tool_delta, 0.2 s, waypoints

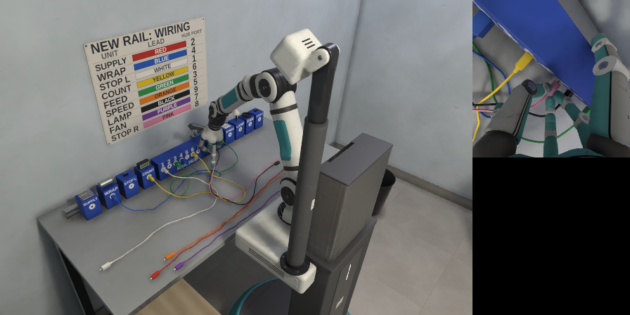R -128 905 1373, -25 94 24, 80 6 60, 8, tips 0 -11 146, 94 -31 143, 4 10 146, -10 10 146, -96 -31 142. Base. Camera 969, 0 57 82, 100 -1 0

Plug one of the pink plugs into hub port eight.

R509499503500501500498t500523484i496501502m489481486r515482486l501501501 B500500500
